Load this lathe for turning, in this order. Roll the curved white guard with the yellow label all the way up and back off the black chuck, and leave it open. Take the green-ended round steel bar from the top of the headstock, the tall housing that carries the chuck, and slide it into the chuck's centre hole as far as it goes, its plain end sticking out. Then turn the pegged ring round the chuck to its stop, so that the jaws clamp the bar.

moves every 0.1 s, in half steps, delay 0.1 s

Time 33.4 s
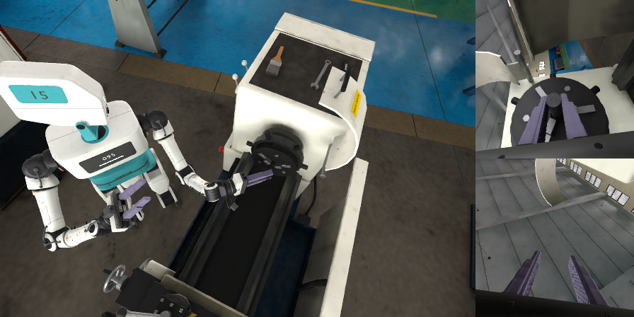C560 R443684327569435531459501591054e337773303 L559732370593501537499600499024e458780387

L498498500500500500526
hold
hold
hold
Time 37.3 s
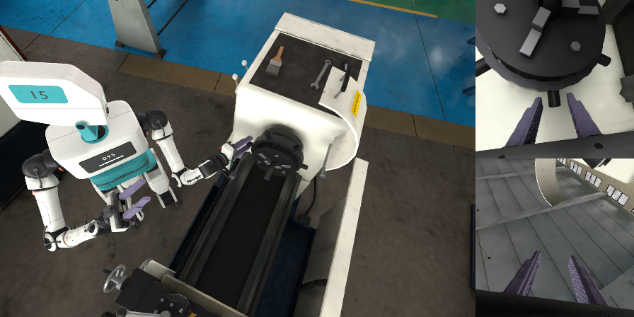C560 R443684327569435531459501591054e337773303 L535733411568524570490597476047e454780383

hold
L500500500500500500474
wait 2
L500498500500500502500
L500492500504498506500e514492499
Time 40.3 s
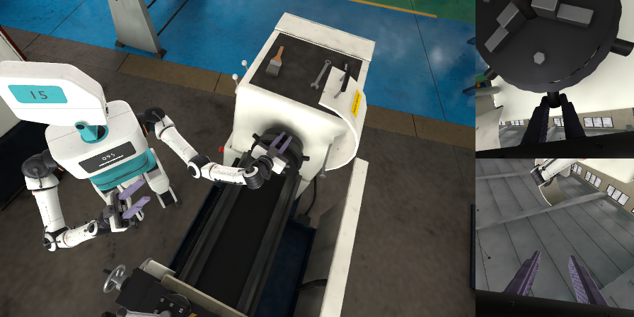C560 R443684327569434531459501591054e337773303 L570696396556518581418494557022e481728374

L519510491505508518500
L514510493503506514500
L510510495501506512500
hold
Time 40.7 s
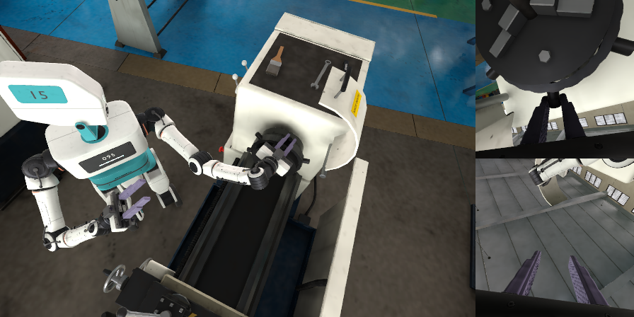C560 R443684327569435531459501591054e337773303 L574697395556520580422482560022e482723375

hold
L504502500500500500500
hold
hold
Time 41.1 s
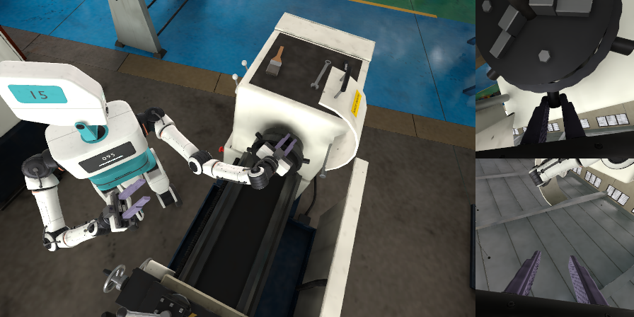C560 R443684327569435531459501591054e337773303 L574697395557521580422482560022e482723375

hold
hold
L504502500500500502524
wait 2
L504502500502502500500
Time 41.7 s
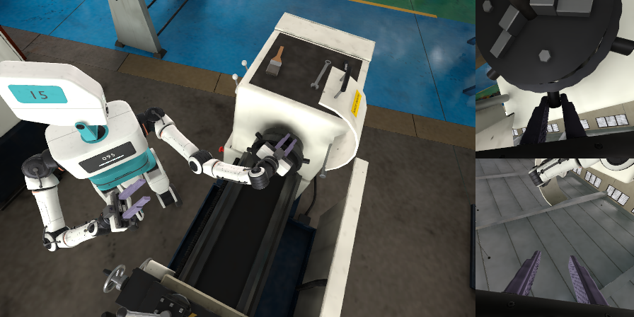C560 R443684327569435531459501591054e337773303 L574697395556522580422482560034e482722375

hold
L498500500500500500500
L498496496500500504500
L497488486500502506500
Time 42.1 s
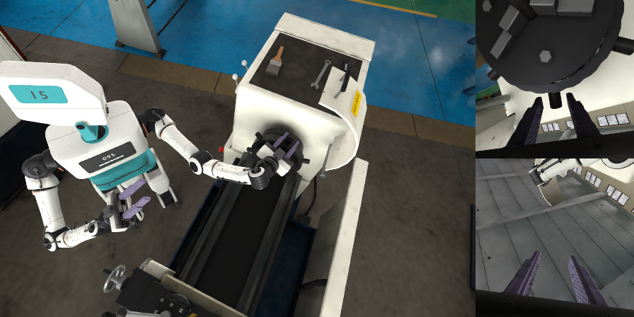C560 R443684327569435531459501591054e337773303 L574697394557522580423480560046e482722375

L495474482
L489458483
L483444489500500500515
L478432501
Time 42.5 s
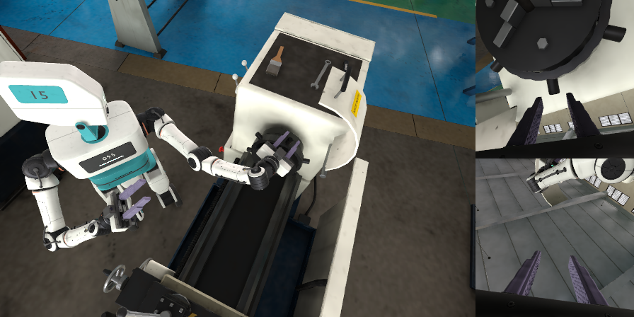C560 R443684327569435531459501591054e337773303 L573690391557522579423479561046e481715375

L475424514500502500528
L473424520
L475432520500500500534
L479448515
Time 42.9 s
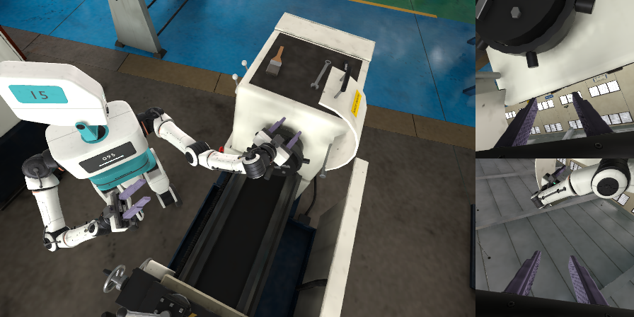C560 R443684327569435531459501591054e337773303 L567674394557523579424479562077e480705375

L487466509
hold
L500498500
hold
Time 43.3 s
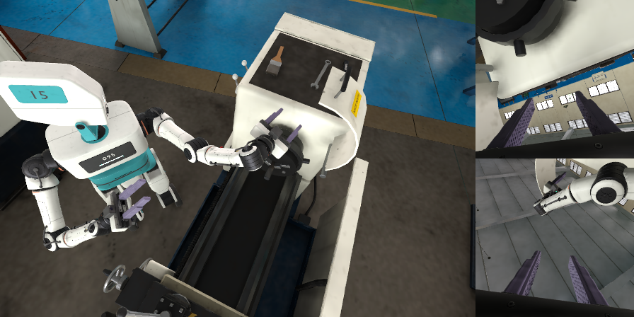C560 R443684327569435531459501591054e337773303 L565668396557523579424479561080e479700376

hold
hold
hold
hold
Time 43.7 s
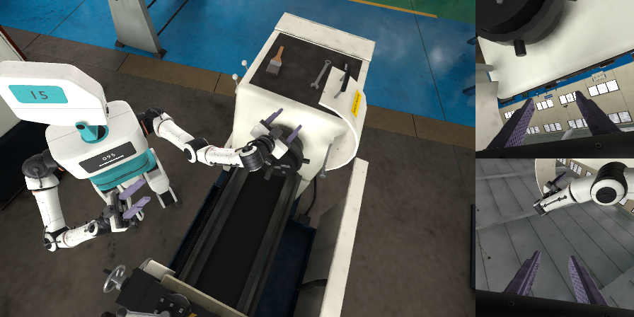C560 R443684327569435531459501591054e337773303 L565668396557522579424479561080e479700376

hold
hold
hold
hold
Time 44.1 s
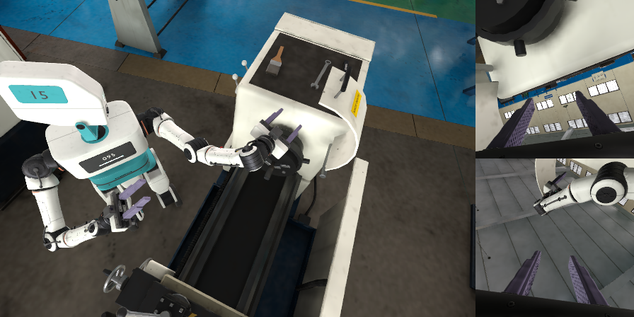C560 R443684327569435531459501591054e337773303 L565668396557522579424479561080e479700376

done
